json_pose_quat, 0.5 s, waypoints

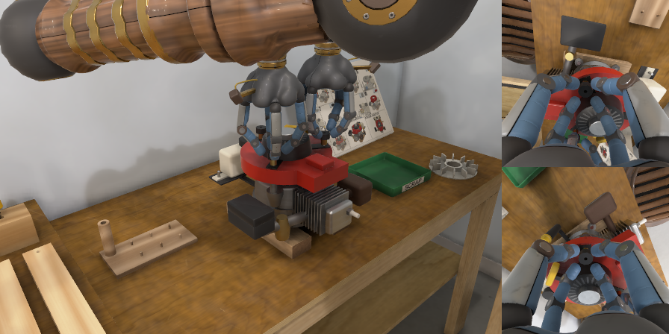R 583 -94 993, 0 0 -100, -34 94 0, 35, tips 0 -27 179, 27 0 179, 0 27 179, -27 0 179. L 555 68 993, 0 0 -100, 43 90 0, 34, tips 0 27 179, 27 0 179, 0 -27 178, -27 0 179. Base. Camera -173 508 1373, 79 -41 -45, -48 -88 -4
{"right": {"position": [0.583, -0.094, 0.993], "rotation": [0.000, -0.170, 0.985, 0.001], "gripper": 0.035, "thumb": [0.000, -0.027, 0.179], "index": [0.027, 0.000, 0.179], "middle": [0.000, 0.027, 0.179], "ring": [-0.027, 0.000, 0.179]}, "left": {"position": [0.555, 0.068, 0.993], "rotation": [0.000, 0.221, 0.975, -0.001], "gripper": 0.034, "thumb": [0.000, 0.027, 0.179], "index": [0.027, 0.000, 0.179], "middle": [0.000, -0.027, 0.178], "ring": [-0.027, 0.000, 0.179]}, "base": [0.000, 0.000, 0.000]}

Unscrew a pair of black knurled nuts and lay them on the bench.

{"right": {"rotation": [0.000, 0.283, 0.959, 0.001], "index": [0.027, 0.000, 0.178]}, "left": {"position": [0.556, 0.068, 0.993], "rotation": [0.003, 0.630, 0.777, 0.000], "ring": [-0.026, 0.001, 0.178]}}
